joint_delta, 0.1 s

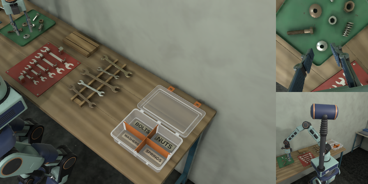R joints -23 44 27 98 -26 45 1, 406 352 854, 0 0 -100, 88 -47 0, 52. Torso joints 347. Base. Camera -140 -866 1851, 48 40 -79, 64 -77 0

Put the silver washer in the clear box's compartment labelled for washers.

R491521487503489474508500
